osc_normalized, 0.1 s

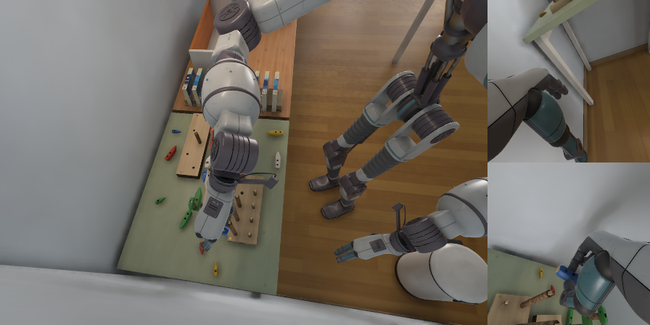R 699 239 978, 14 -6 -99, 69 72 6, 8, tips 24 37 133, 27 74 135, 9 55 79. L 249 382 652, 0 0 -100, -100 0 0, 119, tips 21 14 152, 30 -130 154, 6 -130 154. Base. Camera 618 406 1627, -6 -46 -89, -96 27 -8

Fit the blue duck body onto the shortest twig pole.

[0.047, -0.148, 0.061, 0.004, -0.003, 0.183, 1.00, 0.000, 0.000, 0.000, 0.000, 0.000, 0.000, 0.000, 0.000, 0.000, 0.000, 0.000, 0.000, 0.000, 0.000, 0.000, -1.00, 0.000, 0.000, 0.000, 0.000, 0.000, 0.000, 0.000, 0.000, 0.000, 0.000, 0.000, 0.000]
